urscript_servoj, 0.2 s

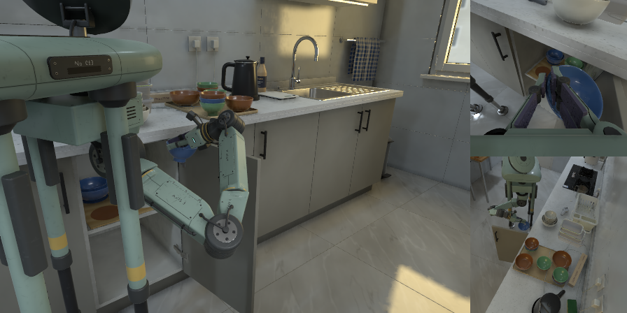R joints 96 60 -64 134 -44 85 -52, 491 8 803, 0 91 -42, 99 6 13, 8. Torso joints 434. Base. Camera -392 -631 1150, 86 39 -34, 42 -91 2
servoj([1.6749, 1.0518, -1.1194, 2.3414, -0.7638, 1.4877, -0.9054])
rq_move(238)
set_torso([0.434])
set_base([0.000, 0.000, 0.0000])

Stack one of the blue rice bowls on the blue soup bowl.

servoj([1.7207, 0.9253, -1.2738, 2.3894, -0.8694, 1.4746, -0.9517])
rq_move(254)
